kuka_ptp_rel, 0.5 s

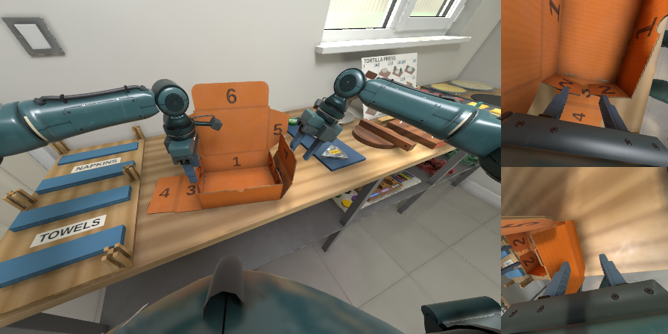R joints 89 51 -82 91 110 -83 35, 493 -197 109, -3 42 -90, 6 -90 -43, 54. L joints 97 32 -94 94 97 -89 -27, 479 115 83, 0 -2 -100, -100 -1 0, 57. Torso joints 302. Base. Camera 109 -9 417, 74 -8 -67, -11 -99 0

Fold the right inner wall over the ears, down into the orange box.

R: PTP_REL {A1 1.34, A2 -8.69, A3 -3.31, A4 1.93, A5 -5.04, A6 2.63, A7 10.20}
R: GRIP(54.5)
L: PTP_REL {A1 0.03, A2 0.05, A3 0.03, A4 0.01, A5 0.04, A6 -0.03, A7 -0.04}
L: GRIP(58.7)
